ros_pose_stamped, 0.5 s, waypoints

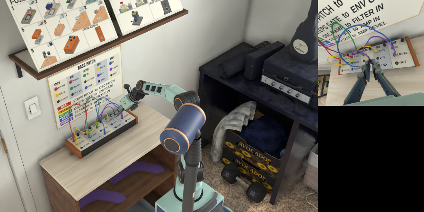R 598 -10 148, 53 29 -79, 14 -96 -26, 9. Base. Camera -744 1004 1532, 55 -56 -62, -70 -71 1
pose: {position: {x: 0.5976, y: -0.0102, z: 0.1481}, orientation: {x: -0.947, y: -0.028, z: -0.285, w: 0.146}}
gripper: {position: 0.0088}
base: {forward: 0.0000, left: 0.0000, turn_left: 0.000}

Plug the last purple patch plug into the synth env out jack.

pose: {position: {x: 0.6188, y: -0.0087, z: 0.1181}, orientation: {x: -0.935, y: 0.004, z: -0.354, w: 0.008}}
gripper: {position: 0.0001}
base: {forward: 0.0000, left: -0.0002, turn_left: 0.000}
